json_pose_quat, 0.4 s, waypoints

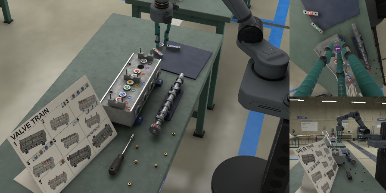R 570 -47 212, 0 0 -100, -96 -26 0, 30. Base. Camera 61 1521 1320, 26 -70 -66, -94 -35 1
{"arm": {"position": [0.570, -0.047, 0.212], "rotation": [0.001, 0.794, -0.607, -0.002], "gripper": 0.030}, "base": [0.000, 0.000, 0.000]}

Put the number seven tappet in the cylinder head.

{"arm": {"position": [0.630, 0.019, 0.192], "rotation": [0.000, 0.799, -0.601, 0.001], "gripper": 0.023}, "base": [0.000, 0.000, -0.001]}
